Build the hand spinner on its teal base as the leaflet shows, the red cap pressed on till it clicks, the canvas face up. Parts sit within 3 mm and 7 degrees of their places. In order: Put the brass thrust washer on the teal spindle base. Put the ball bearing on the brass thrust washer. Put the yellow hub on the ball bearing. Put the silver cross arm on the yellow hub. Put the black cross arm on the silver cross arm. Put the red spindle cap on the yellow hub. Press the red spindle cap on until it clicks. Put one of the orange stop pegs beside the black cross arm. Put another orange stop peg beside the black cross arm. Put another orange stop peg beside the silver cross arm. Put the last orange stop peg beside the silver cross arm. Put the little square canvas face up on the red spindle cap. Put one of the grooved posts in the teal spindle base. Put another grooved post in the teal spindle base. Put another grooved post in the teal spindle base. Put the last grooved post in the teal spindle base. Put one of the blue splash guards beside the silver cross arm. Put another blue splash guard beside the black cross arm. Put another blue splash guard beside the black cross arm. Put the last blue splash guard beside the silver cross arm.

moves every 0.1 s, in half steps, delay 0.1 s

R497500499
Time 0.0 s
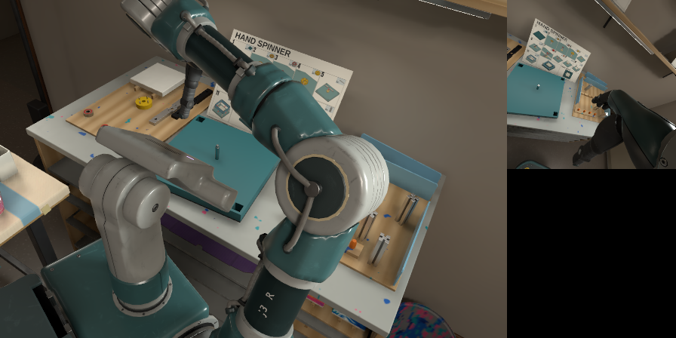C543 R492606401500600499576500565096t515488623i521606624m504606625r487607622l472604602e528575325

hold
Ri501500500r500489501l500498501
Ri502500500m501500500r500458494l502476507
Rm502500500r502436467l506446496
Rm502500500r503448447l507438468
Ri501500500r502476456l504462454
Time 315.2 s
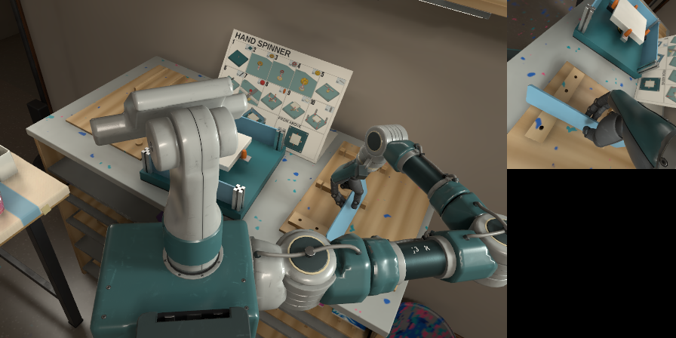C543 R581696428530593479423537553010t515534624i524560625m506560625r490540566l479539559e614637352

Rt500504500i500495500m500495500
Rt500504500i500495500m500495500
Rt500501500i500495500m500499500
Rt500505498i499498499m500497498
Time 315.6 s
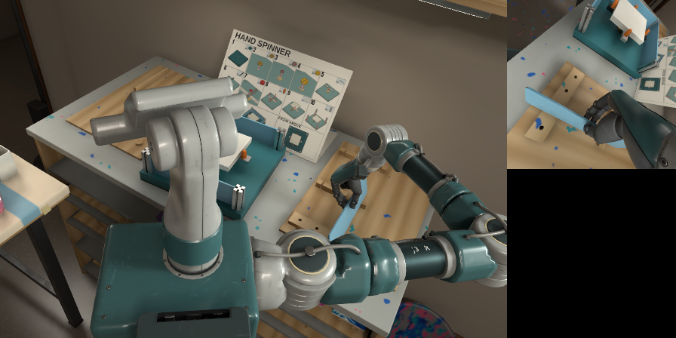C543 R581696428530593479424537553002t515538625i524554626m506555626r490540566l479539559e614637352

Rt501512496i498496498m500495497r500500497l500500498
Rt502517493i498495497m500493496
R497496499t502515494r500500497l501500497
R496488500t502515494i498493497m499492496r500500497l501501497
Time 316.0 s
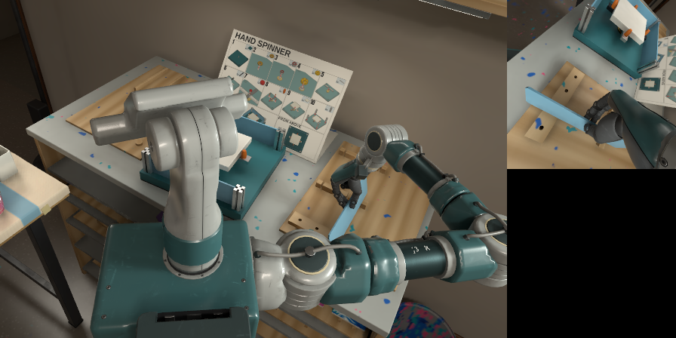C543 R581696428530593479423537553000t515539624i524554625m506555625r490540564l479539558e614637352

R492480501501500502500i498492497r500500497
R492474501505500507500r500500497l500500498
R496468500509500511500r500500497l500500498
R498462496515500520500
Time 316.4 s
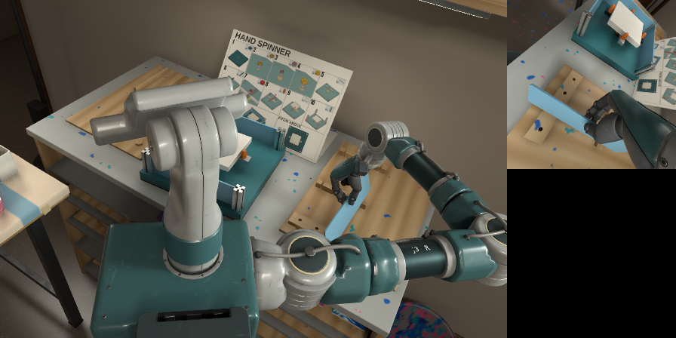C543 R580693429528594480423535553000t515540624i523554625m506554625r490540560l479540555e615636352

R497460497518500525500t501514495r500501497l500501498
R481462506515498524500
R464466518512496517500
R449468529507494512500m500493497r500501499l500501499
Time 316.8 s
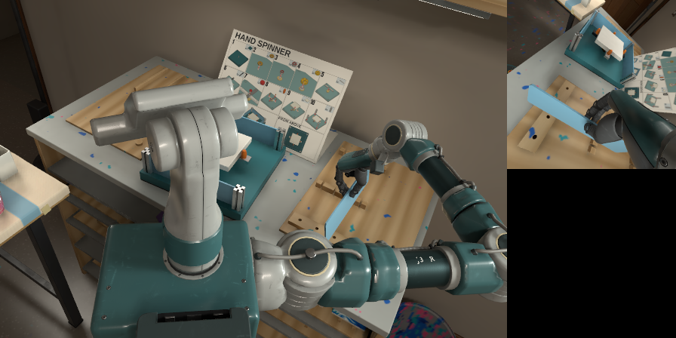C543 R579686429515598490419518556000t515540624i523554625m506554625r490540558l479540553e615637345

R444472531506494508500
R441474530505494507500
R440474528503494507500r499501499
R441472530503494507500
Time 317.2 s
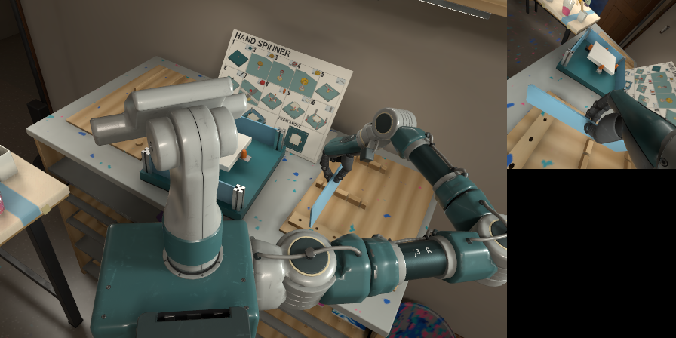C543 R567680437507600496415508553000t515540624i523554625m507554625r490542557l478541551e614636353

R441474530505494507500
R441474530505494507500
R441474530503494507500
R441472530503494507500
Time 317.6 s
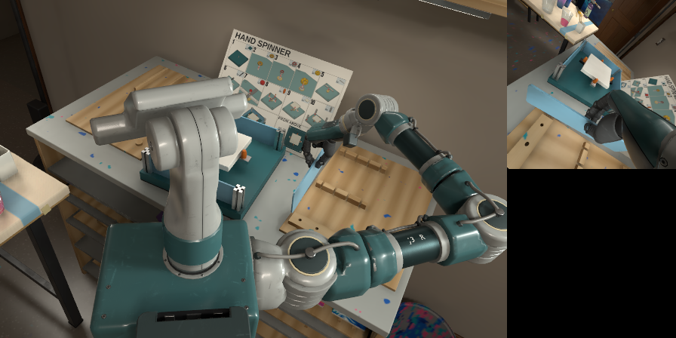C543 R555675443502600498413503549000t515540624i523554625m507554625r490542556l478542551e612634362

R441474530505494507500e481484546
R443476529505494507500e480480544
R445480529502494505500e481488541
R448488527502496504500e479496542
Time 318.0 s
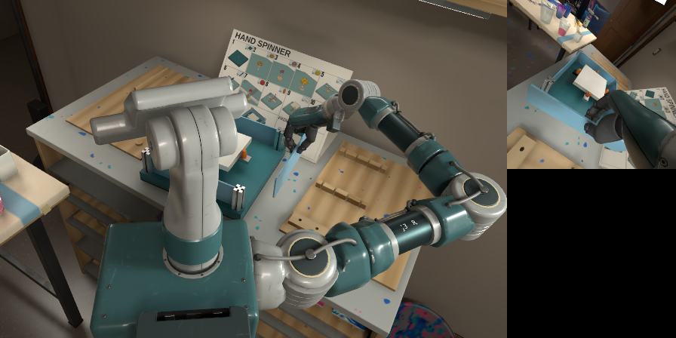C543 R542670450497600501411497545000t515540624i523554625m507554625r490542556l478542551e608630372

R451498524e479494537
R457502521501500502500
R459504520
R462508517
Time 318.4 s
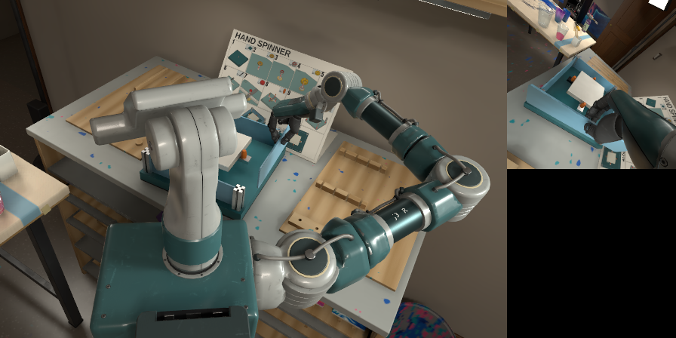C543 R533669456495600501410495543000t515540624i523554625m507554625r490542556l478542551e603629381

R464508518
R467506514
R473504512
R485502505502500499500
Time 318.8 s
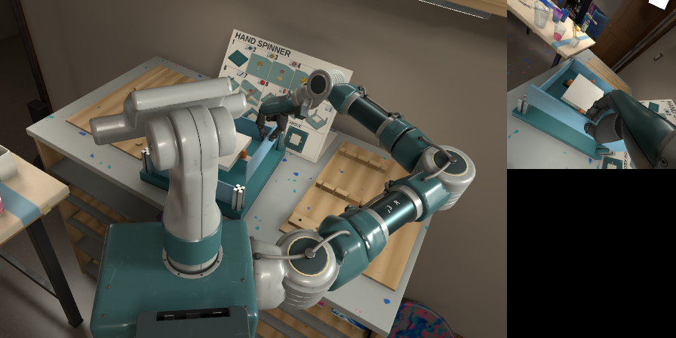C543 R525671460495600501410495543000t515540624i523554625m507554625r490542556l478542551e599629387

hold
hold
hold
hold
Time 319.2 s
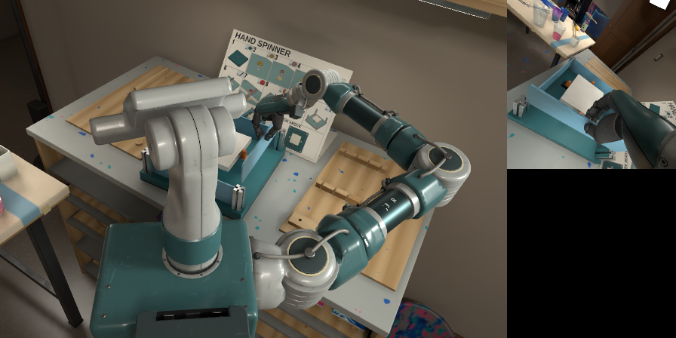C543 R524671461495600502410495543000t515540624i523554625m507554625r490542556l478542551e599629388

R499502498498500501500
R500506500
R500508500498502501500
R499508498498502501500
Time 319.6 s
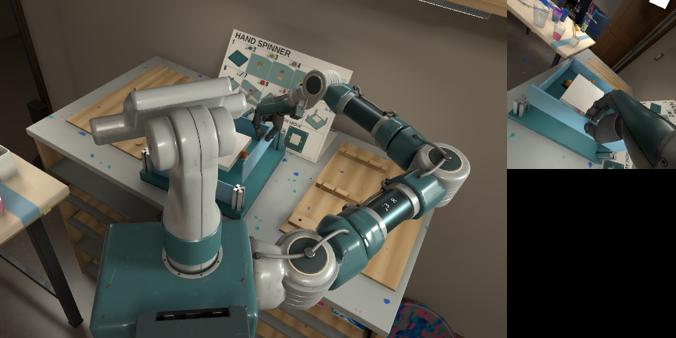C543 R524672462495600501410495543000t515540624i523554625m507554625r490542556l478541551e598629388

R500510496
R499510498
R499510498499500498500
R497510497
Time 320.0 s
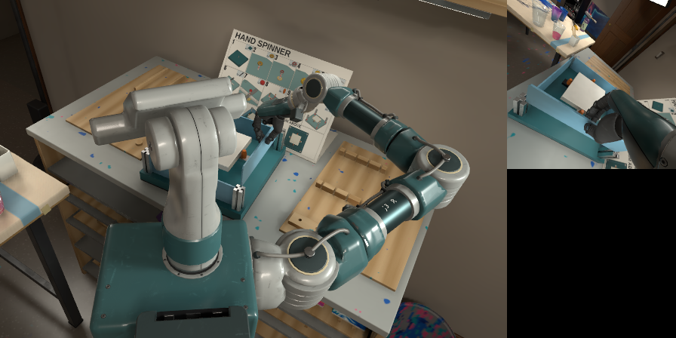C543 R524674462494600500410495544000t515540624i523554625m507554625r490542556l478541551e599630388

R497510497
R498508496
hold
hold
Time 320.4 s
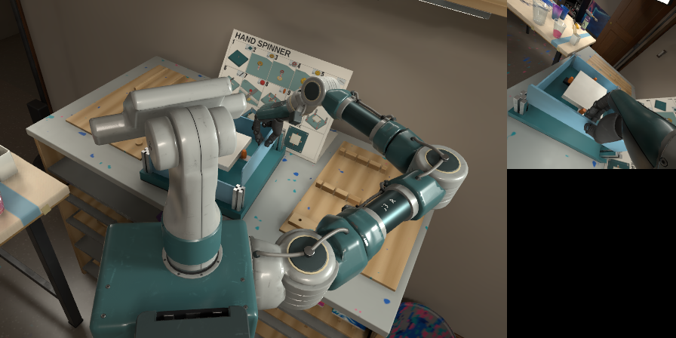C543 R524677462495600499410496544000t515540624i523554625m507554625r490542556l478542551e598631388

hold
R497506497
R497518497
R497532497
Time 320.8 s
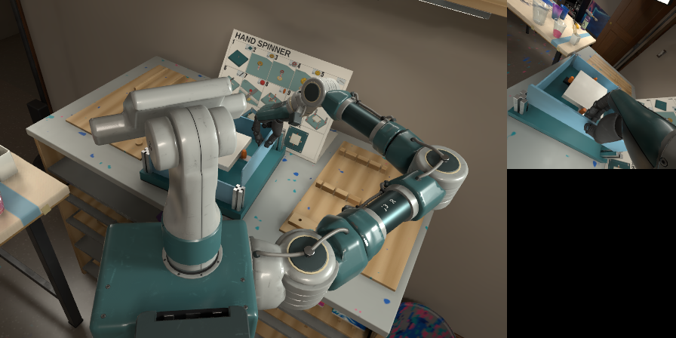C543 R524677461495600499410496544000t515540624i523554625m507554625r490542556l478541551e599631388

R497538497e499510503
R497542497t502514495i499493497m499492496r500501500e499510503
R498540496500500500500e500510500
R498534496
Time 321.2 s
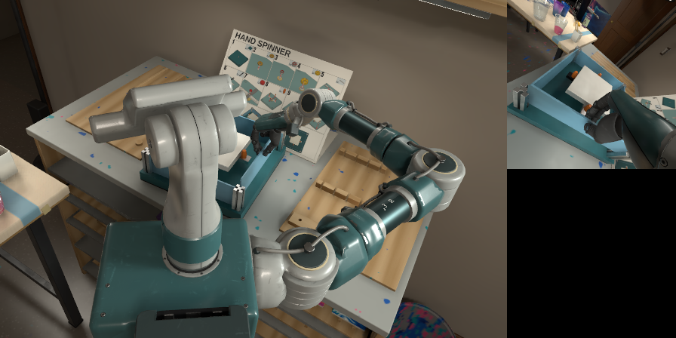C543 R524686461495600499410496544000t515540624i524554625m506554625r490542556l478542551e598633389

R499524498
R497518499
R499514498
hold
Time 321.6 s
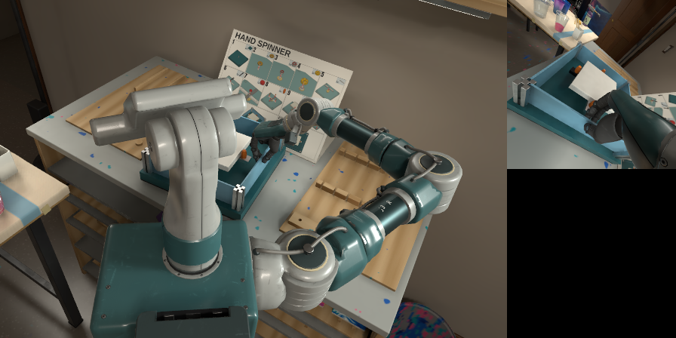C543 R524692461495600499410496544000t515540624i524554625m506554625r490543556l478542551e598635389

R498500496
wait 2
Rt501511496i499495498m499494497
Rt500504499i500498499m500498499
Rt500499500i500501500m500501500
Rt500499500i500501500m500501500
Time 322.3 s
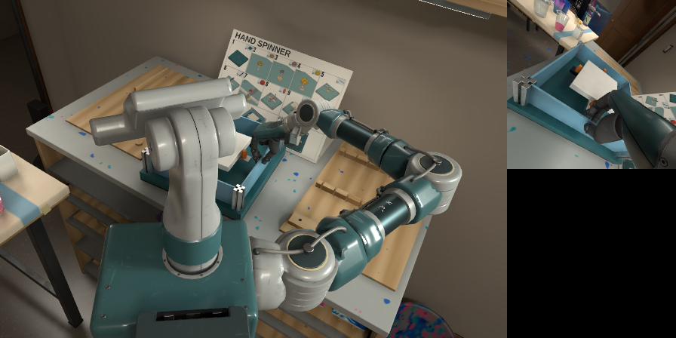C543 R524692461495600499410496544001t515539624i525555625m506555626r490543556l478542551e598635389

Rt500498500i500502500m500502500
Rt500498500i500502500m500502500
Rt500494500i500506500m500506500r500499501l500499501
Ri499506500m500506500r500498504l500499504
Rr500499503l500499503
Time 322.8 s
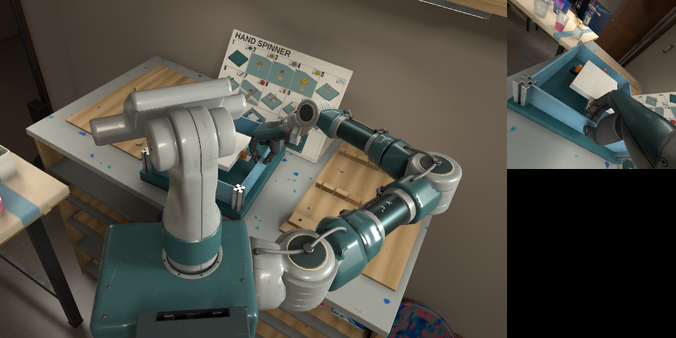C543 R524692461495600499410496544007t515536624i525557625m506558625r490543556l478541551e598635389

Rr500499507l501499506
Rr500499505l501499504
Rr500499505l501499504
R499494498r500500502
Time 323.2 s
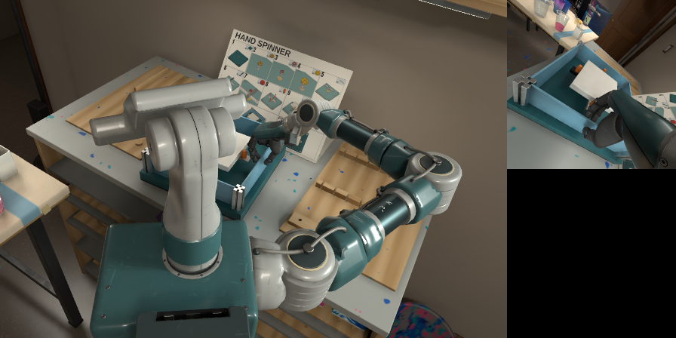C543 R524692461495600499410496544015t515532624i524562625m506562626r490540564l479539558e598635389

R499484498r500500502
R497470499
R496444495
R497420493499500498500
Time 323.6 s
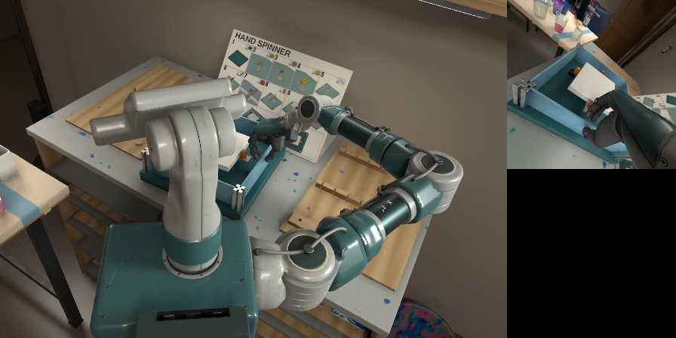C543 R524688461495600499410496544016t515532624i524562625m506562626r490540566l479539559e598634389

R496402486e503464492
R495396478500500496500
R492400471502500495500
R493414468499500494500
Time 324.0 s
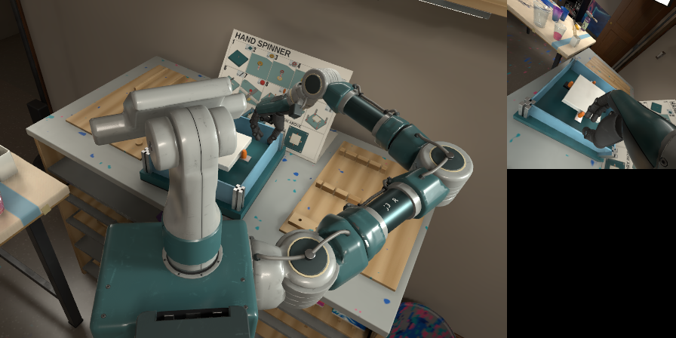C543 R523668458497600499410497544016t515532624i524562625m506562626r490540566l479539559e599628387

R494442472500500496500
R493468479500500496500
R497488488
hold
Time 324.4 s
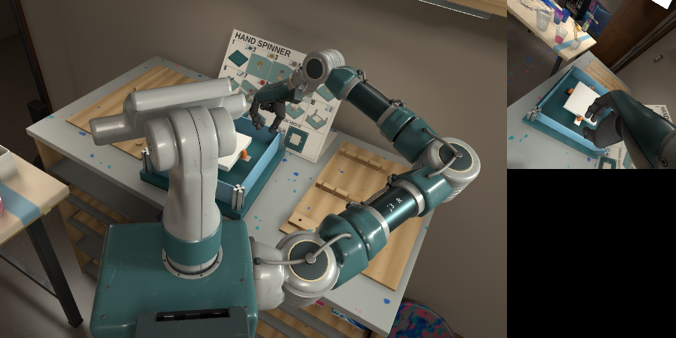C543 R523657454500600500410500544016t515532624i524562625m506562626r490540566l479539559e599624386

hold
hold
hold
hold
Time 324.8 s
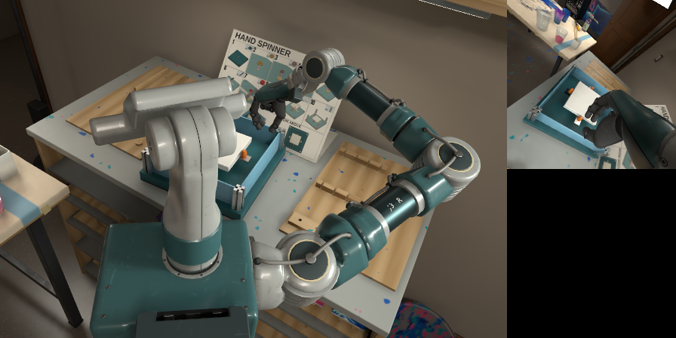C543 R523657454500600500410500544016t515532624i524562625m506562626r490540566l479539559e599623386

hold
hold
hold
hold
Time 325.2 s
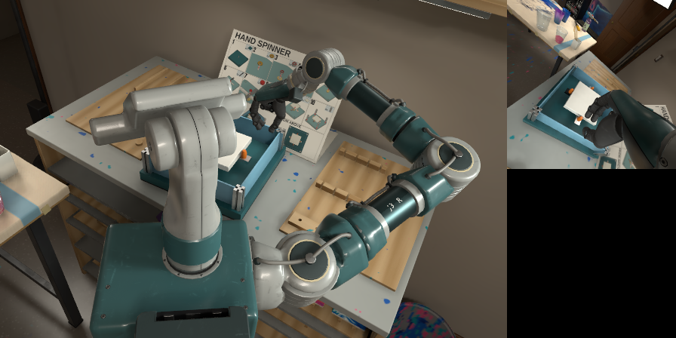C543 R523657454500600500410500544016t515532624i524562625m506562626r490540566l479539559e599623386

done
